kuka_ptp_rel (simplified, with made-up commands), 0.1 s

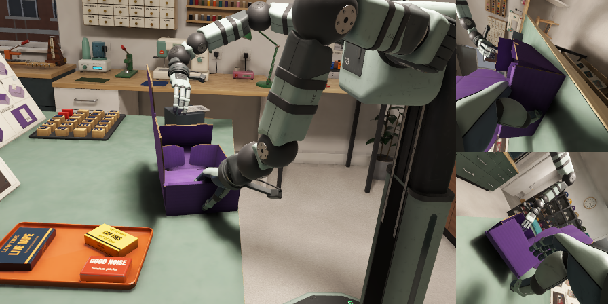R joints 97 36 54 65 10 -61 -127, 560 -146 139, 10 34 -93, -24 92 31, 59, tips 13 3 104, 17 75 106, 3 76 105, -10 75 102. L joints 107 34 2 106 -40 8 -117, 478 203 23, 43 -2 -90, -27 95 -15, 6, tips 12 -37 103, 18 -54 104, 4 -57 104, -11 -59 102. Torso joints 799. Base. Camera 472 964 442, -5 -93 -36, -100 3 5

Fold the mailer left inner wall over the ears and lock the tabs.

R: PTP_REL {A1 -0.07, A2 -0.09, A3 0.02, A4 -0.20, A5 -0.01, A6 -0.11, A7 0.02}
R: GRIP(59.0)
L: PTP_REL {A1 -0.34, A2 -0.02, A3 0.10, A4 -0.35, A5 -0.06, A6 -0.07, A7 0.05}
L: GRIP(0.0)
